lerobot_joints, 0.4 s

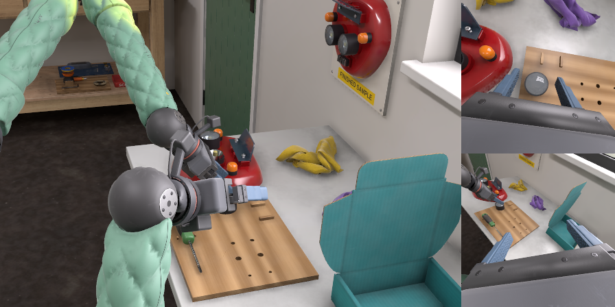R joints 58 23 -27 128 -113 84 -12, 654 8 1091, 44 79 -43, 87 -26 42, 110. L joints -13 119 2 141 49 -58 -80, 602 441 863, 63 24 -74, 35 -94 0, 73. Torso joints 462. Camera 741 -808 1608, -9 88 -47, 99 12 4
{"right_j1.pos": 57.8, "right_j2.pos": 23.2, "right_j3.pos": -26.5, "right_j4.pos": 128.5, "right_j5.pos": -112.8, "right_j6.pos": 84.1, "right_j7.pos": -12.0, "right_grip.pos": 100, "left_j1.pos": -13.3, "left_j2.pos": 119.1, "left_j3.pos": 2.3, "left_j4.pos": 140.9, "left_j5.pos": 49.4, "left_j6.pos": -57.7, "left_j7.pos": -80.1, "left_grip.pos": 67, "t1.pos": 462.2}

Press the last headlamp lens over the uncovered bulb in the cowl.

{"right_j1.pos": 57.7, "right_j2.pos": 23.2, "right_j3.pos": -26.5, "right_j4.pos": 128.5, "right_j5.pos": -112.8, "right_j6.pos": 84.1, "right_j7.pos": -12.0, "right_grip.pos": 100, "left_j1.pos": -14.8, "left_j2.pos": 119.1, "left_j3.pos": 3.2, "left_j4.pos": 140.9, "left_j5.pos": 48.4, "left_j6.pos": -57.8, "left_j7.pos": -79.4, "left_grip.pos": 67, "t1.pos": 462.2}
